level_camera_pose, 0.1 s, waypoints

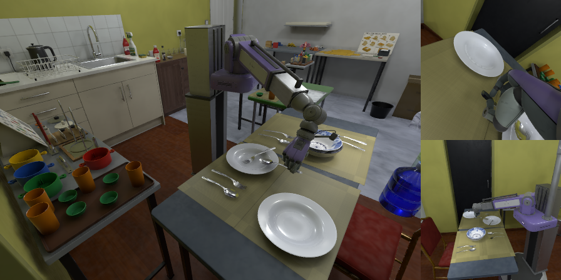R 318 548 629, 0 100 6, -68 5 -73, 0, tips 18 36 104, 20 57 104, 6 34 79, -9 30 72, -18 31 64. Base. Camera 609, -1 53 85, 100 3 0
R580637407500600506432505427000t500500500i500500500m500500500r500500500l500500500 B500500500

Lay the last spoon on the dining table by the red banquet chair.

R603641393492599514434505425000t500503498i501495498r500500499l500500502
